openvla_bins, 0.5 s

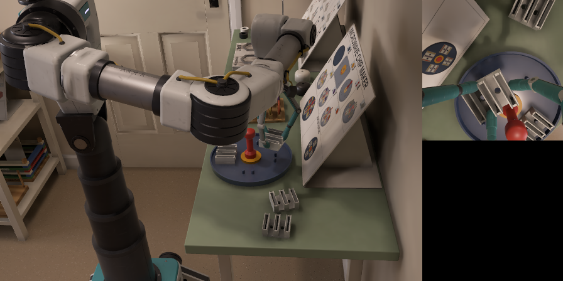R 159 -8 1259, 9 82 57, -100 9 3, 45, tips 0 -28 200, 27 16 200, -24 12 199. Base. Camera 1680, -9 -82 -57

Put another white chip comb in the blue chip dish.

134 147 149 124 87 101 63 128 127 128 129 129 128 127 129 128 128 128 128
